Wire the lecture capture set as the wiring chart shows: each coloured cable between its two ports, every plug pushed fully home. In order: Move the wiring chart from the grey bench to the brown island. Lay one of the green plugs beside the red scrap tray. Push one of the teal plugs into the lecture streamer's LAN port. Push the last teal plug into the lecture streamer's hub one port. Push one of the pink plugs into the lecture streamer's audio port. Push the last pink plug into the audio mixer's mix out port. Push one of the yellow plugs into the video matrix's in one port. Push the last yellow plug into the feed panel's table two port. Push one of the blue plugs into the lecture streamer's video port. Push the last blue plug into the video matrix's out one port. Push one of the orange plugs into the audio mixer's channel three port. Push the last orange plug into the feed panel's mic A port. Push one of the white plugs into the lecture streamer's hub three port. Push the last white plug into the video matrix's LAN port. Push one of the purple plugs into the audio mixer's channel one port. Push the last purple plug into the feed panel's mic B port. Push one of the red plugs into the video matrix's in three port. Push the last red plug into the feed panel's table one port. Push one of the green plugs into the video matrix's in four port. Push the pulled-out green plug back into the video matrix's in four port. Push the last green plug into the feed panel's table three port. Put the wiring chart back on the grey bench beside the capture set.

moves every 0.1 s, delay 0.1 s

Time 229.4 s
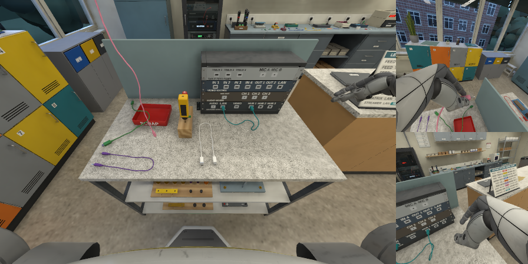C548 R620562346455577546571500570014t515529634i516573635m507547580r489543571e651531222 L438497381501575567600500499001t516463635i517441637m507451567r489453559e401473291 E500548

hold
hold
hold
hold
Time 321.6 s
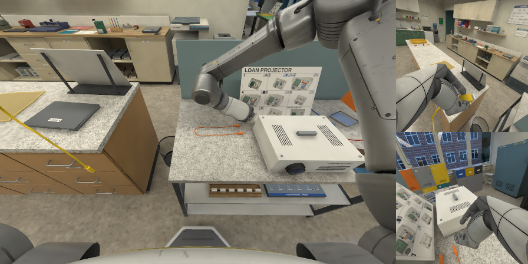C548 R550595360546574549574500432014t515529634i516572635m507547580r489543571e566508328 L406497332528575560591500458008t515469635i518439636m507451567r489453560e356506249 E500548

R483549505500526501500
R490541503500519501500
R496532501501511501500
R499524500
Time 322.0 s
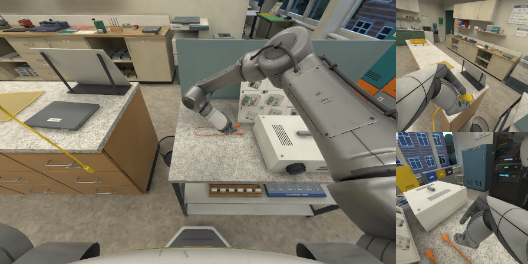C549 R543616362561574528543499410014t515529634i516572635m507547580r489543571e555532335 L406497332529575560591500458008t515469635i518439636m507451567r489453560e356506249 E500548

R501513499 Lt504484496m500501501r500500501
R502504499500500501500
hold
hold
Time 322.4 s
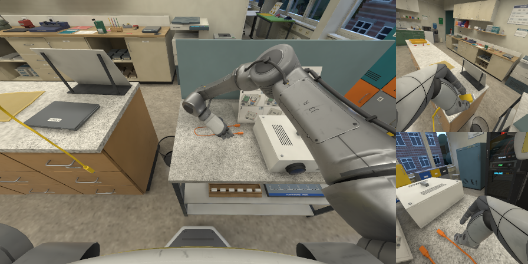C548 R542623362562574526539500408014t515529634i516572635m507547580r489543571e554538336 L406497332529575560591500458008t515469635i518439636m507451568r489453560e356506249 E500548

hold
hold
Lt504484495
R502499499 Lt504484495
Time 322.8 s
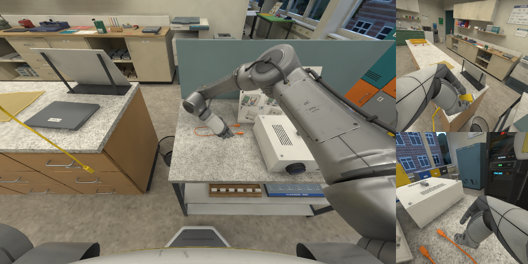C548 R542623362562574526539500408014t515529634i516572635m507547580r489543571e554538336 L406497332529575560591500458008t515469635i518439636m507452568r489453560e356506249 E500548

Lt504484496
Lt504484496
hold
Lt504484496
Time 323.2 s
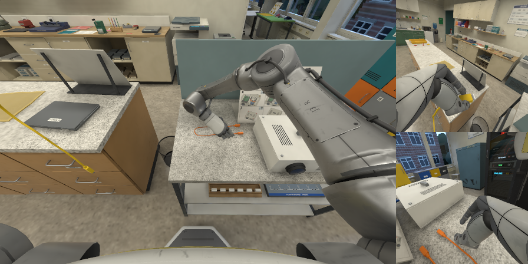C548 R542623362562574526539500408014t515529634i516572635m507547580r489543571e554538336 L406497332529575560591500458008t515469634i518439636m507452568r489453560e356506249 E500548

Lt504484496
Lt504484496
Lt504484496
Lt504484496
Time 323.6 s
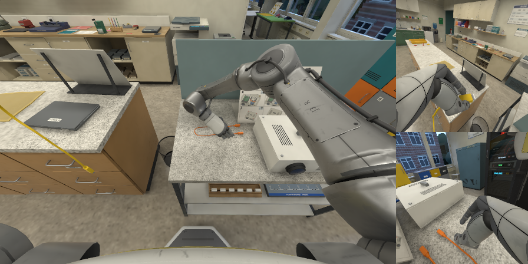C548 R542623362562574526539500408014t515529634i516572635m507547580r489543571e554538336 L406497332529575560591500458008t515469634i518439636m507452568r489453560e356506249 E500548

Lt504484496
Lt505484496
Lt505484496
R505500501 Lt505484496
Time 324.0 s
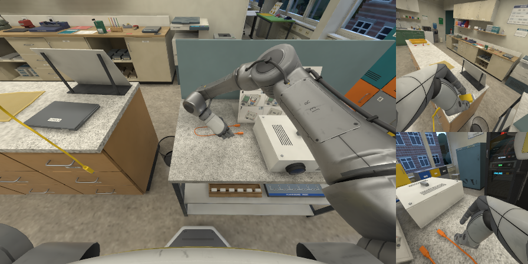C548 R542623362562574526539500408014t515529634i516572635m507547580r489543571e554538336 L406497332529575560591500458008t515469634i518439636m507452568r489453560e356506249 E500548

R515503505500499500500 Lt505484496
R525506509 Lt505484496
R529508511500498501500 Lt505484496
R528509511 Lt505484496
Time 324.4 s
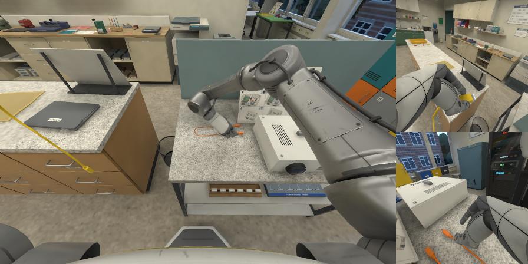C548 R549625365562574526540500408014t515529634i516572635m507547580r489543571e557539336 L406497332529575560591500458008t515469634i518439636m507452568r489453560e356506249 E500548

R524510509 Lt505484496
R519511506501499500500 Lt505484496
R513512504 Lt505484496
R508512502 Lt505484496
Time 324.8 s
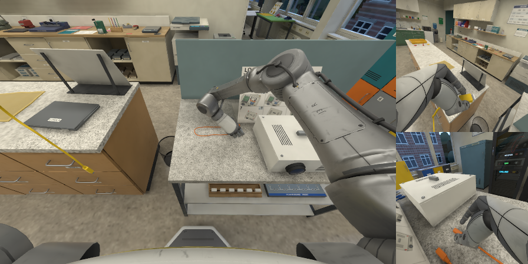C549 R558629369561574528541500409014t515529634i516572635m507547580r489543571e562541336 L406497332529575560591500458008t515469634i518439636m507452568r489453560e356506249 E500548

R504511501 Lt505484496
R503509500 Lt505484496
R502505499 Lt505484496
Lt505484496
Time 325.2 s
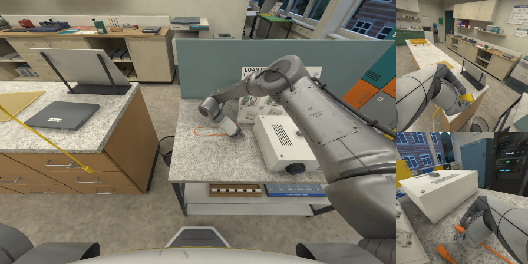C548 R559633370561574528541501409014t515530634i516572635m507547580r489543571e563544336 L406497332529575560591500458008t515469634i518439636m507452568r489453560e356506249 E500548

Rt500501500i500498500 Lt505484496
Rt500503500i500496500 Lt505484496
Ri500496500 Lt505484496
Ri500495500 Lt505484496
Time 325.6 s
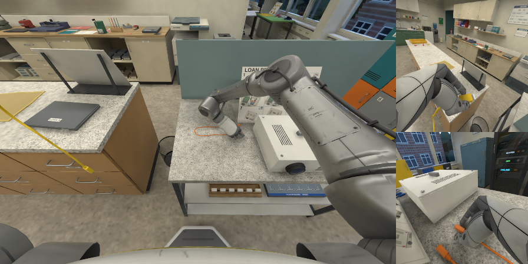C548 R559633370561574529542501409012t515530634i516570635m507547580r489543571e563544336 L406497332529575560591500458008t515469634i518439636m507452568r489453560e356506249 E500548

Rt501503500i501495500 Lt505484496
Rt501504500i501495500 Lt505484496
Ri501495500 Lt505484496
Rt501505500i500495500 Lt505484496
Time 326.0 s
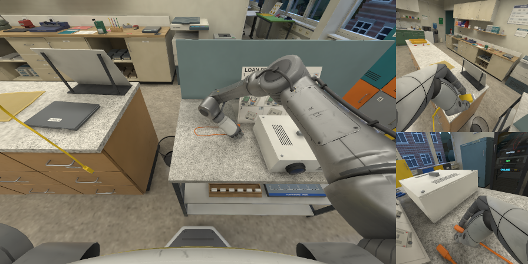C548 R559633370561574529542501409009t515531634i517564635m507547580r489543571e563544336 L406497332529575560591500458008t515469634i518439636m507452568r489453560e356506249 E500548

Rt501505500i500495500 Lt505484496
Rt501506500i500495500 Lt505484496
Rt501507500i501495500 Lt505484496
Rt501505499i501497499 Lt505484496
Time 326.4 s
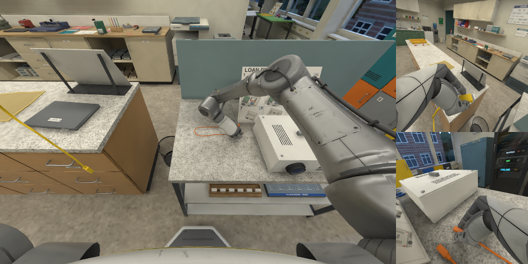C548 R559633370560574529542501409005t515532635i517559636m507547580r489543571e563544336 L406497332529575560591500458008t515469634i518439636m507452568r489453560e356506249 E500548

Rt501511497i501492497m500500499r500500499 Lt505484496
Rt502518494i502486494m500500496r500500497 Lt505484496
Rt502521493i502485493 Lt505484496
Rt502520494i503484494m500500497r500500497 Lt505484496
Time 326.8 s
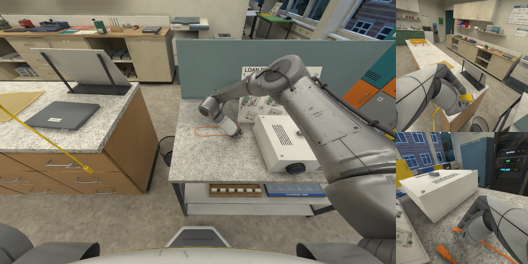C548 R559633370560574529542501409002t516534634i518557635m507547577r489543569e563544336 L406497332529575560591500458008t515469634i518439636m507452568r489453560e356506249 E500548

Rt502519494m500500497r500500497 Lt505484496
Rt502519494i503484493m500500497r500500497 Lt505484496
Rt502519494m500500497r500501497 Lt505484496
Rt502519494m500500497r500501497 Lt505484496
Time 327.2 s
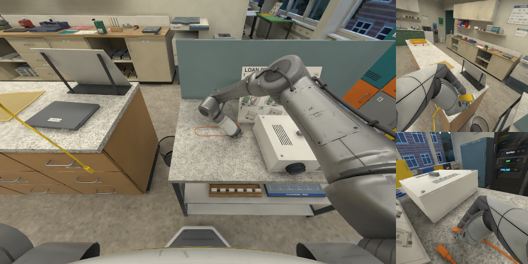C548 R559633370561574529542501409002t516534634i518557635m507547573r489544565e563544336 L406497332529575560591500458008t515469634i518439636m507452568r489453560e356506249 E500548

Rt502519494m500500497r500501497 Lt505484496
Rt502519494i503484494m500500497r500501497 Lt506484496
Rt502519494m500500497 Lt506484496
Rt502519494m500501498r500501498 Lt506484496
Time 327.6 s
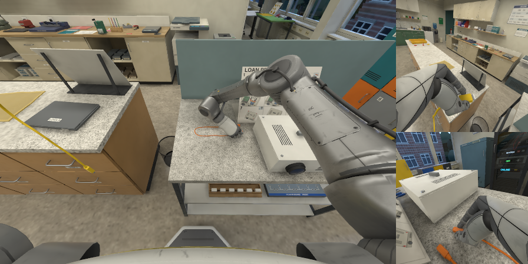C548 R560633370561574529542501409001t516534634i519557635m507547570r489545562e563544336 L406497332529575560591500458008t515469634i518439636m507452568r489453560e356506249 E500548

Rt502519494m500501498r500501499 Lt506484496
Rt502519494i501484493m500501499r500501499 Lt506484496
Rt502519494 Lt506484496
Lt506484496
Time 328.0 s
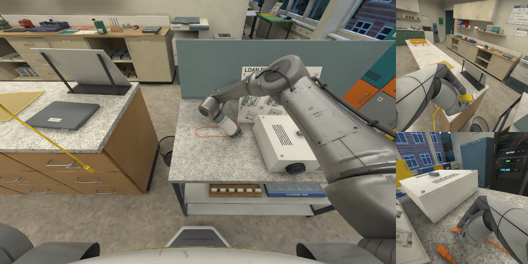C548 R560633370561574529542501409002t516534634i519557635m507548568r489546560e563544336 L406497332529575560591500458008t515469634i518439636m507452568r489453560e356506249 E500548

Lt506484496
Lt506484496
Lt506484496
Rt503520494i503483493 Lt506484496
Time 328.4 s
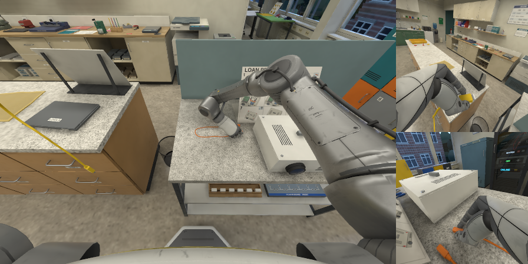C548 R560633370561574529542501409002t516534634i518557635m507548568r489546560e563544336 L406497332529575560591500458008t515469634i518439636m507452568r489453560e356506249 E500548

R502491498t504529489i505474487r500500501 Lt506484496
R502476497499499500500t505533486i505470484 Lt506484496
R501456497499495500500t504528489i502473486 Lt506484496
R500442494500490500500t503521493i503481491r500501499e507450494 Lt506484496
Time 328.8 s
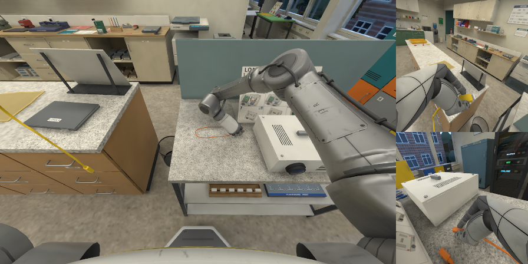C549 R560627370560575529543500410001t516535634i518557635m507548568r489546561e564541336 L406497332529575560591500457008t515469634i518439636m507452568r489453560e356506248 E500548

R500435491500486500500t503523492i504478490e509441489 Lt506484496
R501433488500484500500t504527490i504475488r500500499e510440485 Lt506484496
R501433487500484499500t504530488i505472486 Lt506484496
R501433486499484499500t505532486i506469483 Lt506484496
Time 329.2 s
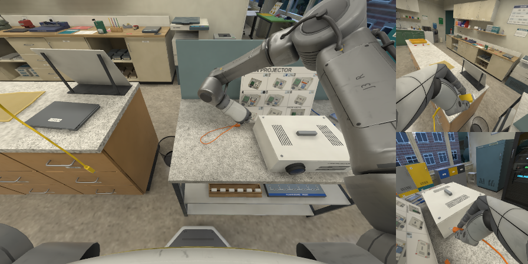C548 R559598366551574543563501423001t516536634i518558636m507548568r489547560e570511329 L406497332529574560591500457008t515469634i518439636m507452568r489453560e356506249 E500548

R501434484499485499500t505532486i506468483 Lt506484496
R500433483500485500500t505532486 Lt506484496
R500433482500484500500t504532487 Lt506484496
R500433481500484499500t504532487e510448458 Lt506484496
